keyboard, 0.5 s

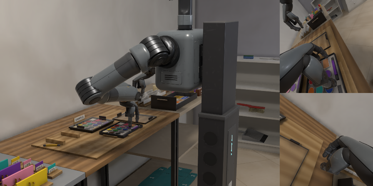R -11 480 2190, 0 100 1, -81 -1 59, 16, tips 17 30 124, 25 63 124, 6 63 124, -13 40 67. L -45 558 1864, 1 100 1, -28 1 -96, 47, tips 17 -3 124, 27 -89 125, 6 -44 75, -13 -40 67. Base. Camera 611, 0 21 98, 100 1 0

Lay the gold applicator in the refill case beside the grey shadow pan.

L> a63 r8 s40 q20 x1
